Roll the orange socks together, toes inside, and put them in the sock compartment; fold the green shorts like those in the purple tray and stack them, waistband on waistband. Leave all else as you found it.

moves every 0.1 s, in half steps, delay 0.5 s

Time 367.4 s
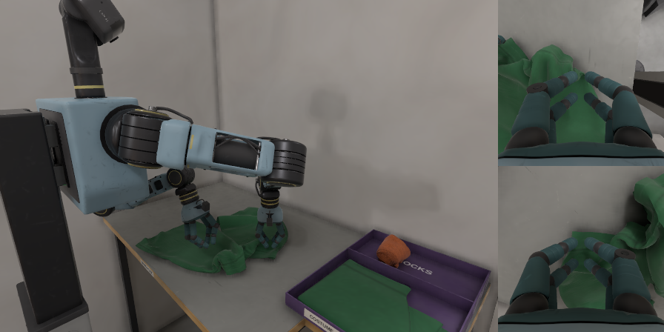C516 R515628465500600500400500508008t518488631i519513631m481512631r481488631e517541396 L464616447532592478428509431009t518513631i519487631m481487631r481513631e376591476

hold
hold
hold
hold
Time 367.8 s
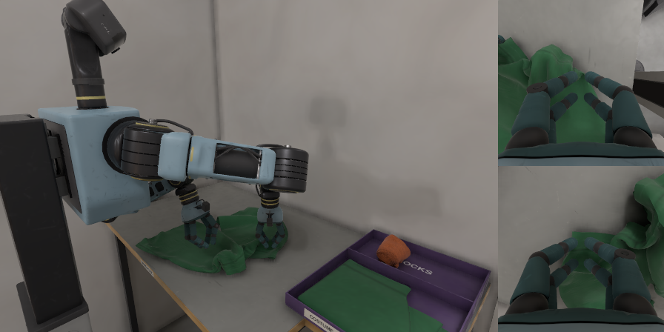C516 R515628465500600500400500508008t518488631i519513631m481512631r481488631e518544394 L464617447532592478428509431009t518513631i519487631m481487631r481513631e378596476

R497512503
R493524506
R493534508
R492536510
R492536510
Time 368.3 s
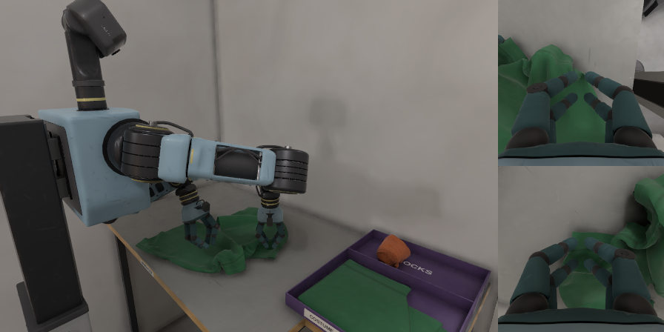C516 R515628465500600500400500508008t518488631i519513631m481512631r481488631e518544394 L464617447532592478428509431009t518513631i519487631m481487631r481513631e378597476

R494532510
R494524509
R497512503
hold
